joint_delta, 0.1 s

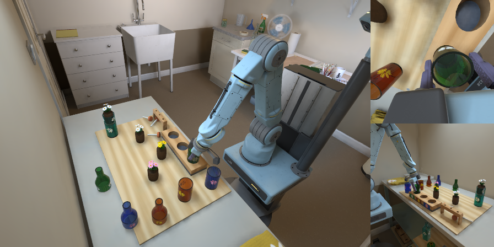R joints 3 17 -2 140 -63 20 97, 419 -78 91, 22 -28 -93, -79 -62 1, 65. Torso joints 442. Base. Camera 790 405 762, -44 -65 -62, -85 52 6

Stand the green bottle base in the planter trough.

R500500500500500500500504 B500500500
